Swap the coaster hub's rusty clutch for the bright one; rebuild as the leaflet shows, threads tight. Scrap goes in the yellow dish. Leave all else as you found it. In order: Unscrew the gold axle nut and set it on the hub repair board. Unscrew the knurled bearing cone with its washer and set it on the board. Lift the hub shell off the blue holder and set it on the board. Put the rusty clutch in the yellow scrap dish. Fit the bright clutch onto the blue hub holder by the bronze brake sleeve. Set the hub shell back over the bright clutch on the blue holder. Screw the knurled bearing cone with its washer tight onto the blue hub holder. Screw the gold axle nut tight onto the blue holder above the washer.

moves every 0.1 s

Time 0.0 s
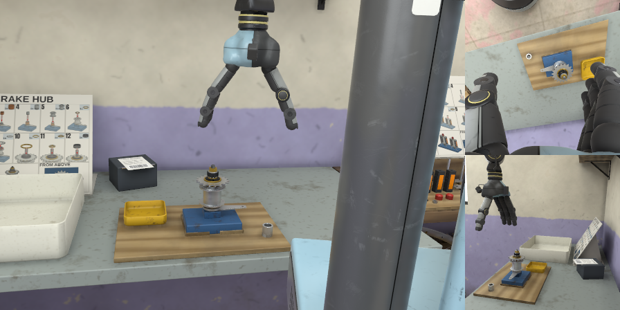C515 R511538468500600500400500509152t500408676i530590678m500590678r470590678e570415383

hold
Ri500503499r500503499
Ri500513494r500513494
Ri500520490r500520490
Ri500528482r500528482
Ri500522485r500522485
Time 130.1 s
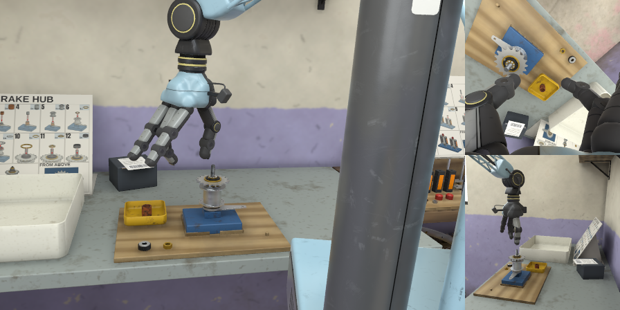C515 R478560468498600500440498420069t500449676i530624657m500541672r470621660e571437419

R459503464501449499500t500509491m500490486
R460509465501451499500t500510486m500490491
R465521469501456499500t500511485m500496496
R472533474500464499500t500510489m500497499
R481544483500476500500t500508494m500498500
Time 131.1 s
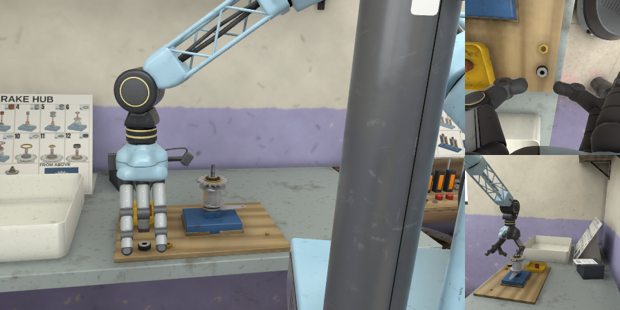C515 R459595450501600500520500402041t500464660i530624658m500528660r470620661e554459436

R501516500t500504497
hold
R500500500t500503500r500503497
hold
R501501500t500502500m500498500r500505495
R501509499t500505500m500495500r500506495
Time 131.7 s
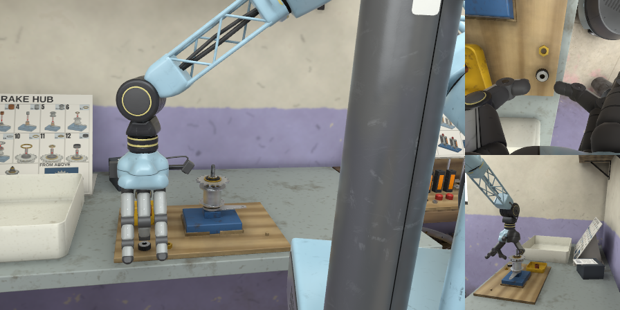C515 R459598450500600500520500402037t500468658i530624658m500529660r470619662e553461437

R500517499
R500520499t500505500m500495500
R500517500m500495500
R501510499t500503499m500495500
Rt500503499m500495500
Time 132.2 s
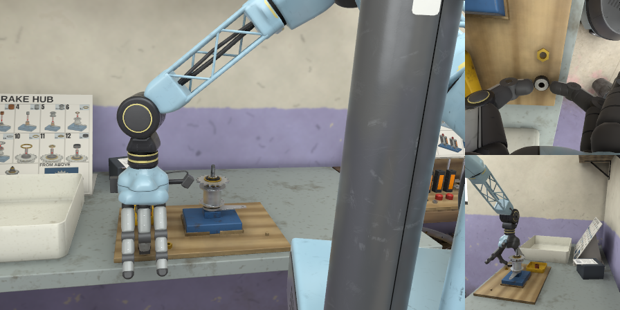C515 R459606450500600500520500402024t500474658i530624658m500521660r470624657e550465439

R500500500t500504499m500495500
R500499500500499500500t500504500m500495500
Rt500499500m500499500
R500500500500499500500t500501499i500499500m500496498r500499501
Rt500502498i500497502m500495497r500497503
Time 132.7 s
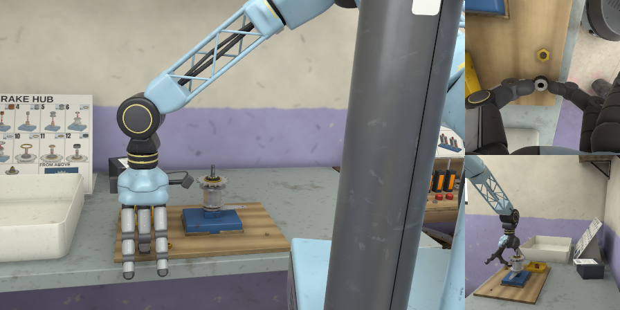C515 R459606450500600500521500402020t500475658i530624658m500518660r470624657e550466439

R500499500500499500500t500504498i500496503m500494497r500495504
R501493500i500498501m500495498r500495504
R501485500i500501499
R500475500i500502498m500494498r500494504e509489495
R500466500t500505498i500502498m500493497r500493505
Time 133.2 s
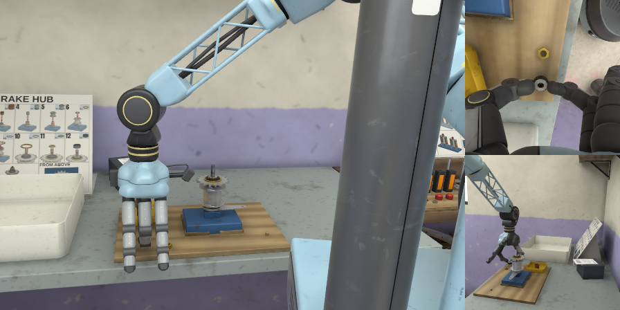C515 R459600450500600500522500402018t500476658i530614666m500517660r470618663e552463438

R500456500i500501499m500492497r500492506
R500448500t500506498i500502499m500491496r500492505
R501444501t500507497i500502498m500490495r500492505
R504445503500499500500i500501499m500489495r500494504
R512450510500495500500t500508496i500499501m500488494r500493504e523483488
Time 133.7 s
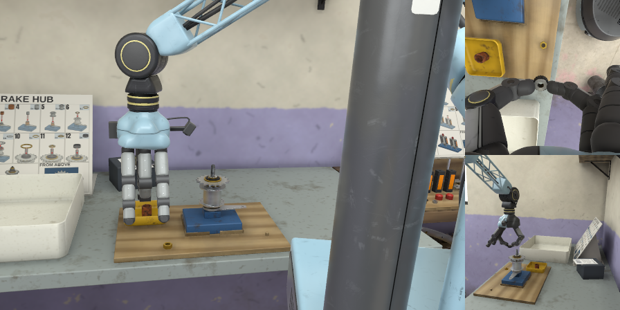C515 R460575451500600500522500403018t500476658i530612667m500517660r470606670e560450430

R521457519500491500500i500493504r500493504
R531469528499487500500
R538479533499484499500t500509496i500495503m500487494r500495503
R541488536500483499500i500494503r500496502
R542493538500483500500i500493504
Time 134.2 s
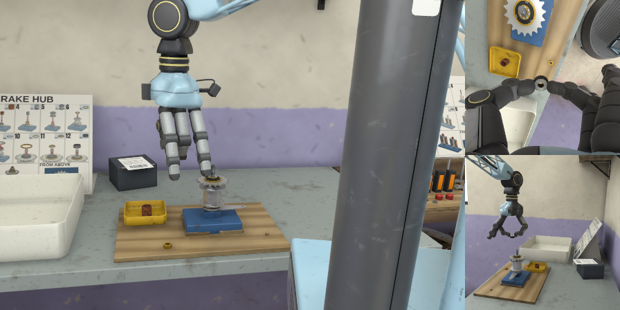C515 R475560465500600500544500410018t500476658i530605671m500517661r470598675e577448429

R542496537500483500500
R540496535500483500500i500495502m500487493r500498501
R533496529500486500500
R525497522500490500500
R514499512500495499500i500497501r500499500
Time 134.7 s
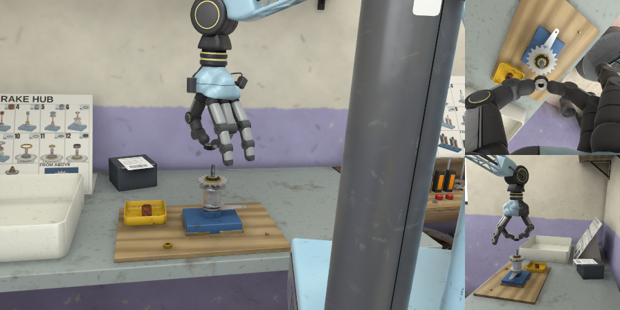C515 R492558481499600499566500425018t500476658i530597675m500517661r470595676e591452432

hold
hold
R499500499501500500500
R500500500
hold
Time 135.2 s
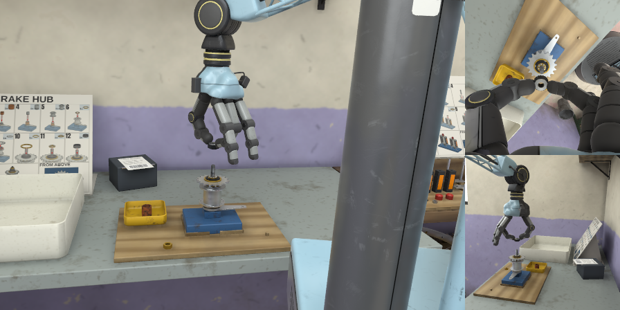C515 R493558482500600500568500426018t500476658i530595676m500517661r470595676e592452432

R500501500e502503503
R501505500
R501511500
R500515499
R500517499
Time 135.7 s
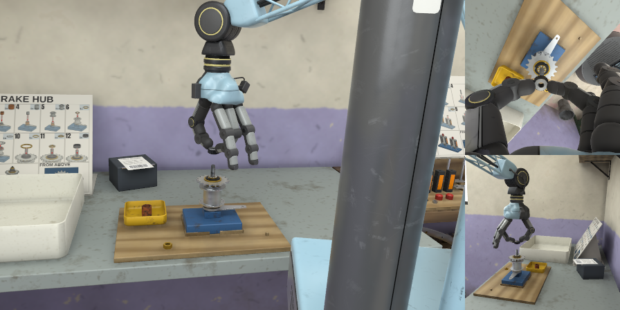C515 R494561482500600500567500426018t500476658i530595676m500517661r470595676e592454434

R501515499
R501513499
R500510499
R500507500
R500503500
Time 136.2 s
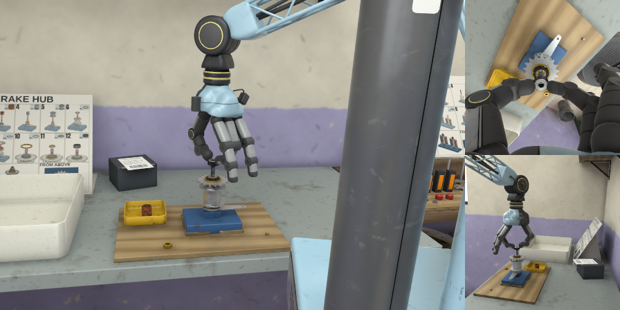C515 R494568482500600500568500426018t500476658i530595676m500517661r470595676e591457436

R500501500
hold
hold
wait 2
R500505500
R500510500
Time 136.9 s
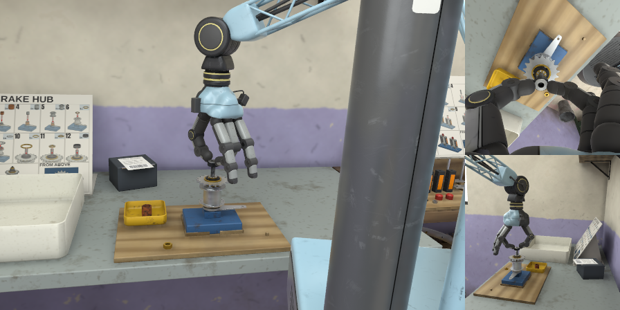C515 R494569482500600500567500426018t500476658i530595676m500517661r470595676e591457436

R500513500
R501512500500503500500
R500508499500519500500
R499503499500536500500
R499501499500546500500e486485490
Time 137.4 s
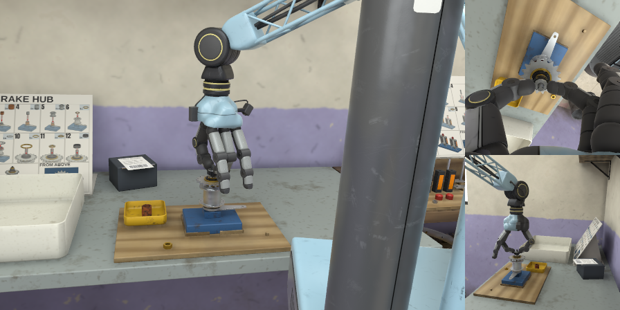C515 R494573482500600500547500412017t500476659i530594676m500517660r470595676e588456435

R499501499500548500500
R499501500500549500500
R499501500500550500500
R499501500500550500500
R499501500500550500500
